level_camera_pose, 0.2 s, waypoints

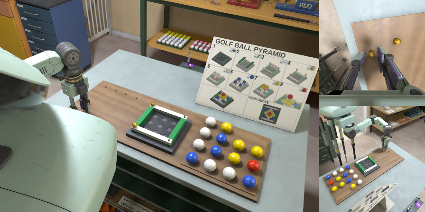R -290 658 753, 0 100 0, 57 0 82, 33. Base. Camera 703, 3 64 77, 100 -4 0
R428665438500600500557500582033 B500500500

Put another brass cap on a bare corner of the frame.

R428668438500600500557500582033
